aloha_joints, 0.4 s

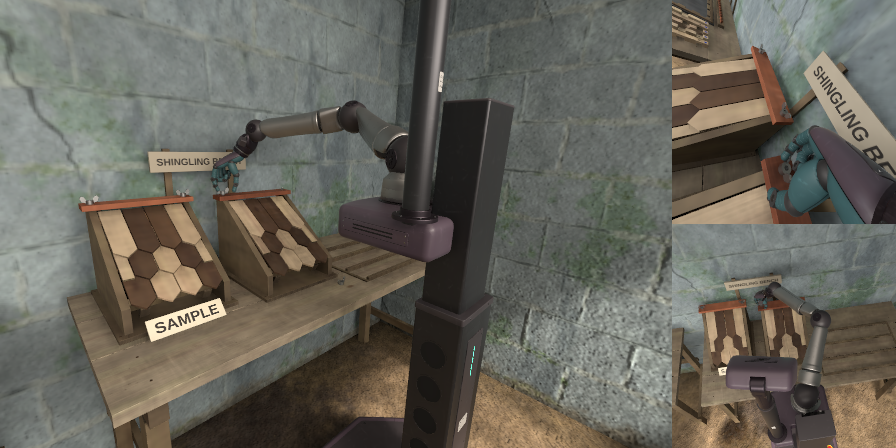R joints 22 71 68 61 -50 46 -20, 725 159 1087, 0 0 -100, 68 74 0, 27, tips 15 16 124, 16 74 125, 6 44 75, -9 40 66, -21 39 59. Torso joints 815. Base. Camera -386 706 1264, 68 -69 -25, -71 -71 4
[0.386, 1.231, 1.184, 1.063, -0.867, 0.798, -0.356, 0.29, 0.015, 0.016, 0.124, 0.016, 0.074, 0.125, 0.006, 0.044, 0.075, -0.009, 0.040, 0.066, -0.021, 0.039, 0.059, 0.815, 0.000, 0.000, 0.000]

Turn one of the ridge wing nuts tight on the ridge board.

[0.412, 1.261, 1.200, 0.991, -0.839, 0.842, -0.453, 0.31, 0.015, 0.017, 0.124, 0.015, 0.078, 0.125, 0.006, 0.044, 0.074, -0.009, 0.040, 0.066, -0.021, 0.039, 0.059, 0.815, 0.000, 0.000, 0.000]
